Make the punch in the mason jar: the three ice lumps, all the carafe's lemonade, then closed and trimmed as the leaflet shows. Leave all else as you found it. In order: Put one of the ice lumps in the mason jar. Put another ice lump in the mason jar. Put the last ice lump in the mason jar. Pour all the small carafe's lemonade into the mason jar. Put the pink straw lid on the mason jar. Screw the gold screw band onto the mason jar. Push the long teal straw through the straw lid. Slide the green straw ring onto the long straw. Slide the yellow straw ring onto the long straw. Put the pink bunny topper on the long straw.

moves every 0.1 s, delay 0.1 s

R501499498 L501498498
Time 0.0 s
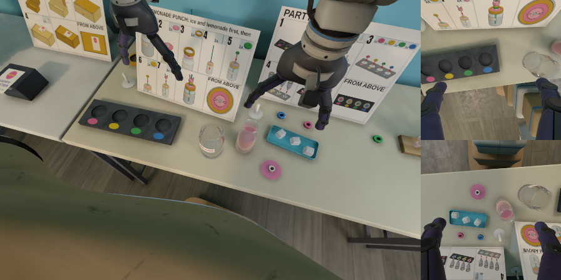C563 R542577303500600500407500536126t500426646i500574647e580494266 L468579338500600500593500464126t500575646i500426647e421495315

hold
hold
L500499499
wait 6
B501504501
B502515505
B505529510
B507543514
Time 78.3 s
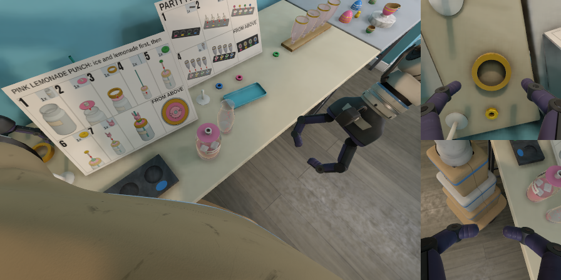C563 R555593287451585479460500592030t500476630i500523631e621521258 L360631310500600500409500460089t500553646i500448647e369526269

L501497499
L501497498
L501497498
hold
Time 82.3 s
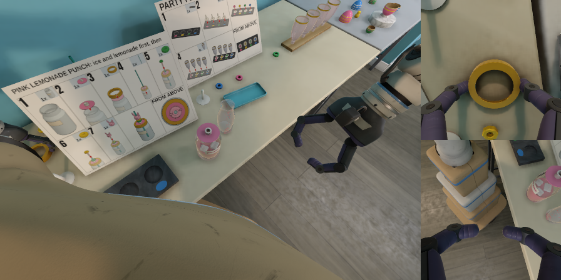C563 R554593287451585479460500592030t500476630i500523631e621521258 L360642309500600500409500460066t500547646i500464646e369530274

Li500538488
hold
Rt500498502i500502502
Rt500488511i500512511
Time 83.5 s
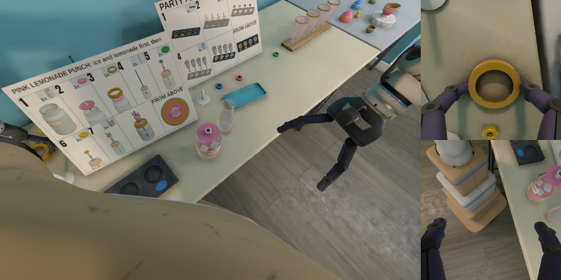C563 R555593287451585479460500592126t500426646i500573647e621521258 L360642309500600500409500460066t500547646i500464646e369530274

R497502500506495500500 L501493498
R493506502511490500500t500510499 L501488498
R490510503517485500500t500501500i500497501 L503482496500500499500
R488512504522481501500t500498500i500499500 L507476489498501496500e498492485
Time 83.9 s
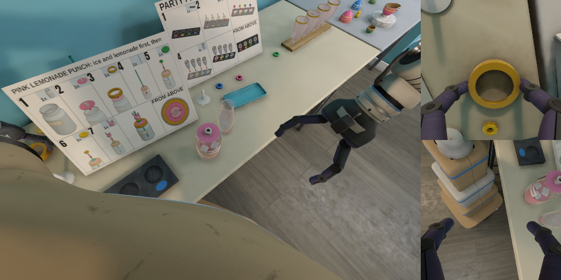C563 R552595289453587484450489586107t500438646i500561647e621521258 L360639309500600500409500460066t500547646i500464646e369529272

R486514505525478501500t500499500 L514471481496501494500
R485515505526478501500t500502499 L521468472493501491500
R486515505526478500500t500503500i500496500 L526466465491501488500
R486514506526478500500t500501500i500501500 L530466462490501487500
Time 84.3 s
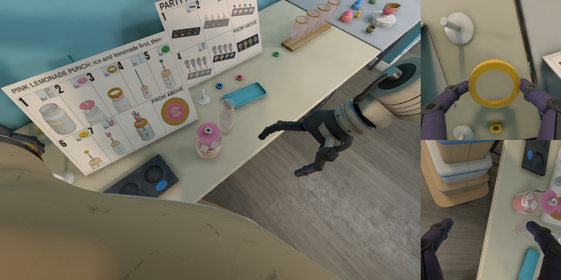C563 R546602292455589501427462558106t500438646i500560647e621524259 L367627300510599493408506461066t500547646i500464646e368523264

R485515506526477501500t500504501i500495501e500510502 L534466462489501487500
R486515505525477501500t500500499i500502500e501514501 L540468467489501488500
R486516506526477501500t500500499 L546468472489501488500
R486515506526478501500 L550472479490501490500e504488501
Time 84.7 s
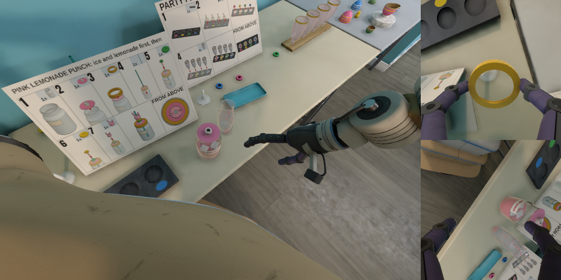C563 R540609295451585518415448513102t500440646i500559647e621529260 L382613286526594479410516460066t500547646i500464646e370516257

R486515506526478501500t500499500i500501499 L554474485490500492500e504487507
R487515506526478501500 L557478492491500494500e502493513
R487516506527478501500 L560480497492500495500
R487516506526478501500 L561484503493500497500
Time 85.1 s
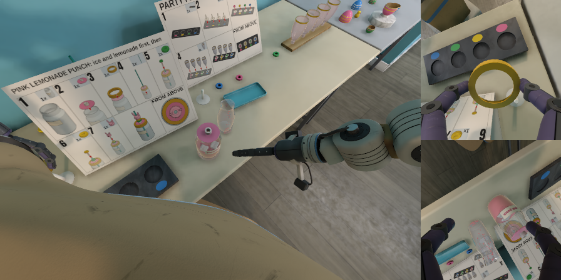C563 R533615299442575530420451466105t500439646i500560647e622540258 L405603281534588467411519459066t500547646i500464646e371511258

R486516507526477500500 L562488509493500498500
R486516507526478501500 L562491514495500500500e501538551
R487516507526478501500 L561492515496500501500e507546558
R489513506522481501500 L555494515498500502500
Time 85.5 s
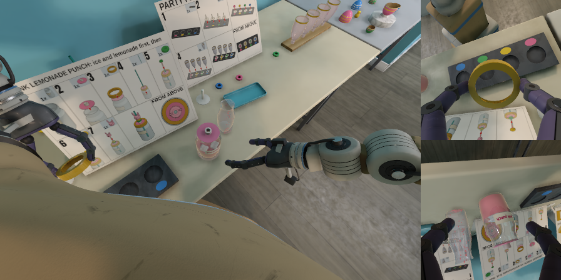C563 R527622302430563535438471427105t500439646i500560646e622552256 L430599285534585460411515458066t500547646i500464646e370521272

R491510504518485501500 L545496513499501503500
R492509503516487501500 L542497512499501503500e529528554
R493508503514488500500 L548498515500501504500e541515559
R494506503512489500500 L556498518503501507500e556502562
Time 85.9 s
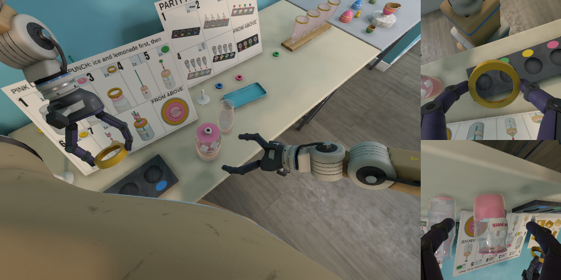C563 R522627304422553533456492410105t500439646i500560646e619560256 L449598291529586457409510459066t500547646i500464646e379538297

R496504501508493500500 L561498519505502508500e568491562
L563499518508502509500e576477553
L560501517512501509500e579469537
L559503518516500509500e582462525
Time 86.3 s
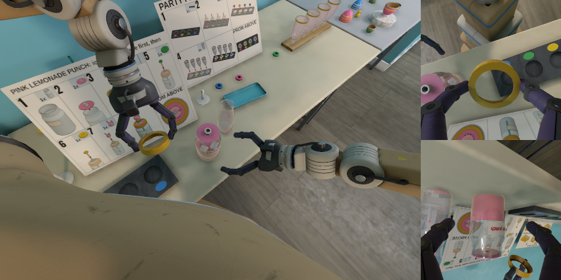C563 R521629305419550531464500407105t500439646i500560646e616562256 L474598300516592464408501462066t500547646i500464646e406534321

L557507518519499509500e584461513
L553510519521498508500e583462500
L542511516519499505500e567472492
R500499499 L530512511515499503500e552483489
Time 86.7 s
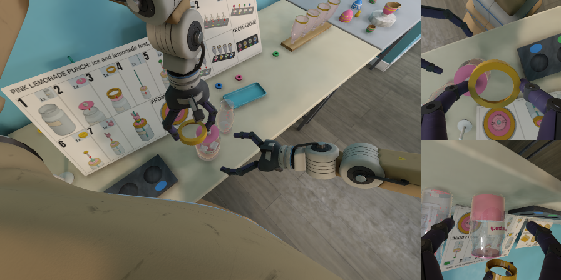C563 R520628305419550531464500407105t500439646i500560646e616562256 L496602309503599490408498460066t500547646i500464646e440518328

L516511505508499501500e529494493
L506508502503500500500e513499497
Le503500499
hold
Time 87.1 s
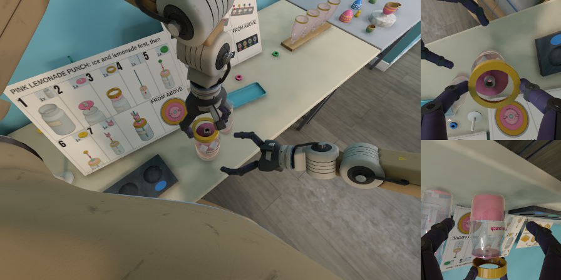C563 R520628305419550532464500407105t500439646i500560646e616561257 L502607312500600500408500460066t500547646i500464646e455513325

hold
L500499499
Rt500504500i500497500
R496499501t500505501i500494501 L500501500
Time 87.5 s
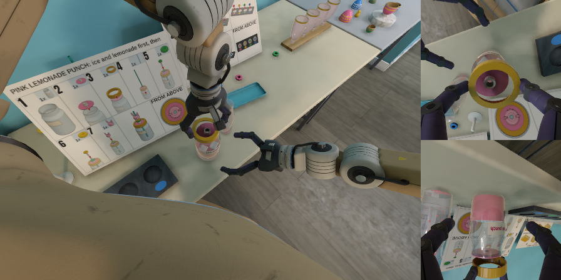C563 R520628305419550532464500407105t500439646i500560646e616561257 L502607312500600500408500460066t500547646i500464646e455513325

R492500502t500503500i500497500 L501502501
R485501505t500502501i500495501e487502510 L502504502
R478502508t500499500i500501500e481504513 L502506502
R473503510e477507513 L501507502
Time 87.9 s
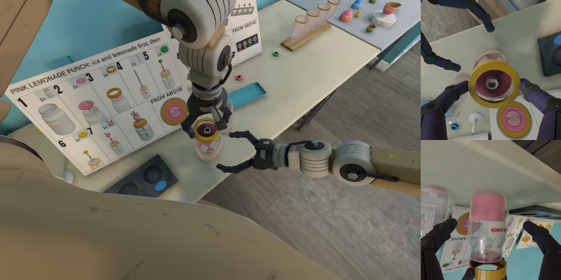C563 R516629307419550531464500407096t500443647i500555647e613562259 L503608313500600500408500460066t500547646i500464646e456514325

R472503510t500500499e476508512 L500507501501500500500
R476503508e478507510 L500506500
R481501506e482505508 L500505499
R487500504e488503505 L500503499
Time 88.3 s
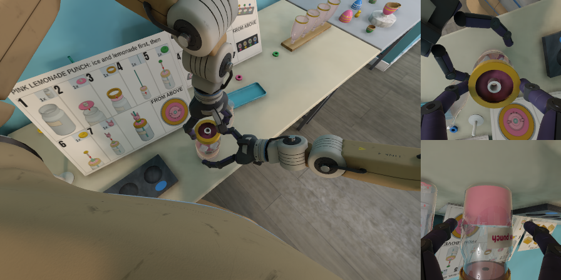C563 R505631311419550531464500407097t500443646i500557647e604565263 L503612314500600500408500460066t500547646i500464646e457516325

R492500502e492502503 L500502499
R496499500e496501502
hold
R500499499
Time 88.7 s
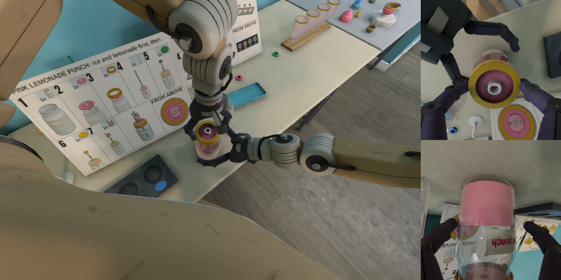C563 R502631312419550531464500407097t500443646i500557647e600566265 L503613314500600501408500460066t500547646i500464646e458517326

hold
Rt500505501i500496500 Lt500471495i500540485
Lt500470495i500542485
Rt500505500i500496500 Li500542484
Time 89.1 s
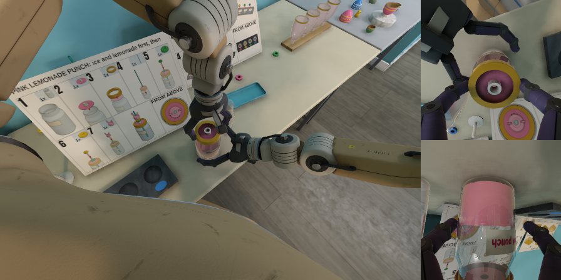C563 R502631312419550532464500407094t500445646i500555647e600566265 L503613314500600500408500460066t500547646i500464646e458517325

Ri500496500 Lt500469494
Rt500497500i500496500
Rt500496500i500496500
Ri500496500
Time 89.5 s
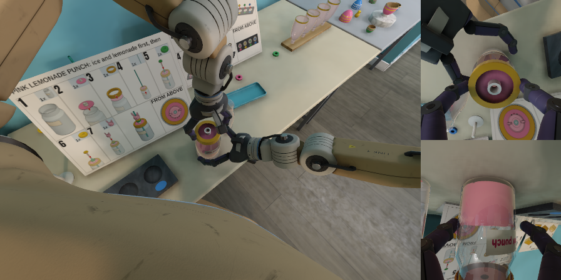C563 R502631312419550531464500407088t500446646i500551647e600566265 L503613314500600500408500460066t500547646i500464646e458517325

Ri500496500
Ri500496500
Ri500496500
Ri500495500
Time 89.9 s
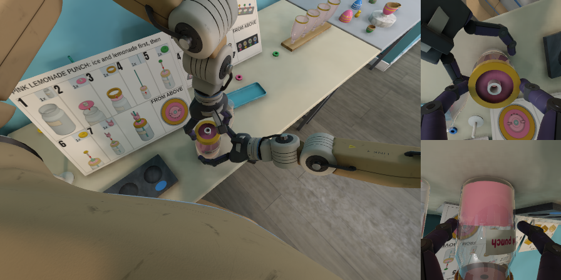C563 R502631312419550531464500407086t500444646i500546647e600566265 L503613314500600500408500460066t500547646i500464646e458517325

Ri500495500
Ri500495500
Ri500495500
Ri500495500
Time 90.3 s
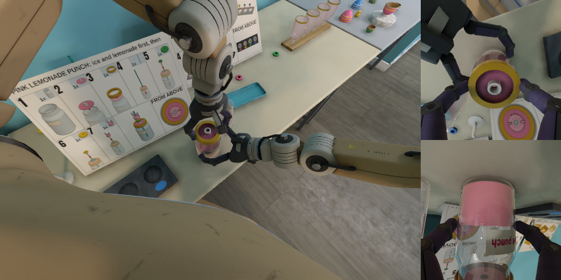C563 R502631312419550532464500407081t500444646i500541647e600566265 L503613314500600500408500460066t500547646i500464646e458517325

Ri500495500
Rt500511500i500492499
Rt500521499i500478495
Rt500530497i500465489
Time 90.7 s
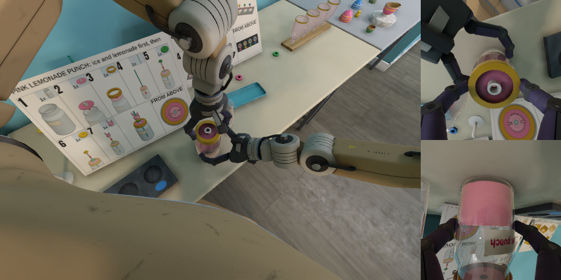C563 R502631312419550531464500407074t500447646i500538647e600566265 L503613314500600501408500460066t500546646i500464646e458517325

Rt500531496i500459486
Rt500533495i500457484
hold
hold
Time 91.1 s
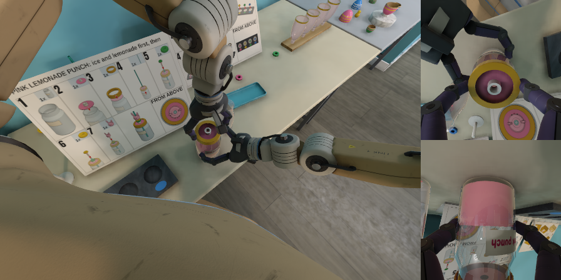C563 R502631312419550532464500407071t500450646i500537646e600566265 L503613314500600500408500460066t500546646i500464646e458517325

hold
L500499499500502500500
L500500498500519500500
L500500496500540500500
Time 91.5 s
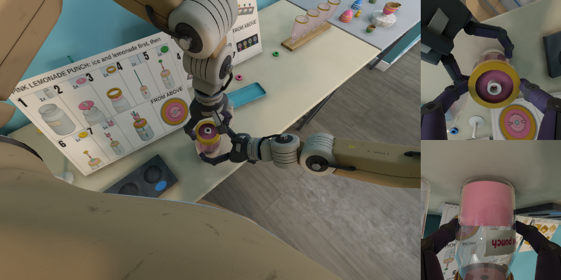C563 R502631312419550532464500407071t500450646i500538646e600566265 L503613314500600500407500464066t500546646i500464646e458517325

L500500495500552500500
L499500495500555500500e505492496
L499500495500555500500
L498500495500554500500
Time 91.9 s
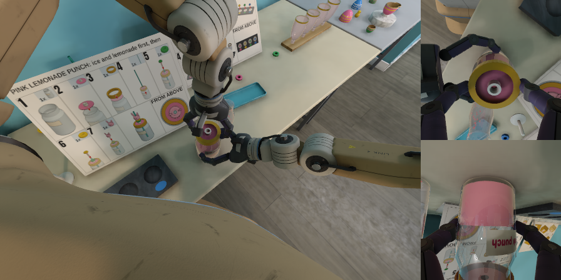C563 R502631312420550532464500407071t500450646i500538646e600566265 L503613312500600500406500535066t500546646i500464646e459515324

L497500496500555500500
L497500496500553500500
L497500496501553500500e503491496
L496500497501555500500
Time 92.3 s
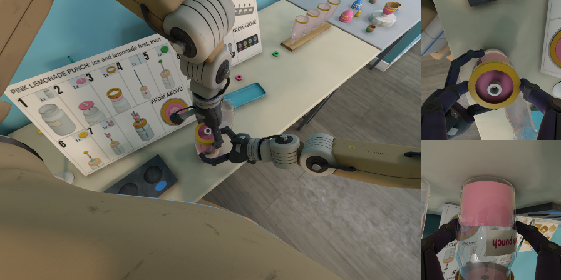C563 R502631312419550532464500407071t500450646i500538646e600566265 L502613312501600500459500591066t500547646i500464646e459512323

L496500498500554501500
L496500498500554501500
L496500499500555501500
L495500500500554500500e502493496
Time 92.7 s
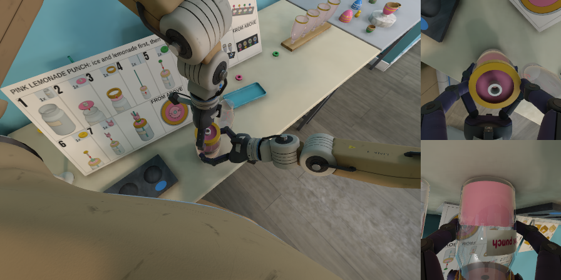C563 R502631312419550532464501407071t500450646i500538646e600566265 L501613312500600501536499593066t500547646i500465646e460509322

L496500500500555500500
L496500500500554501500
L497500501500555501500
L497500502500554500500e497503502
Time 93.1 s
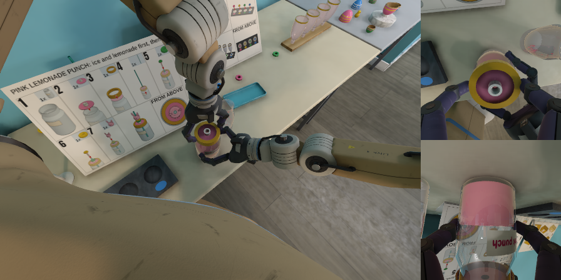C563 R502631312419550532464501407071t500450646i500538646e600566265 L500613312500600500591500541066t500547646i500465646e460506321

L498500502500554500500
L498500502500555501500
L499500502501554501500e501503501
L500500502501555500500
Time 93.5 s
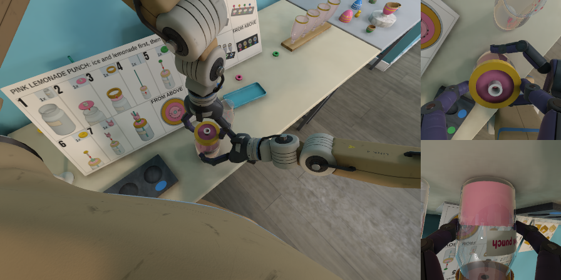C563 R502631312419550532464500407071t500450646i500538646e600566265 L500613314500600500593500464066t500547646i500465646e460505320

L500500502500555500500
L501500501500555501500e502504501
L502500501501555501500
L502500500501554500500
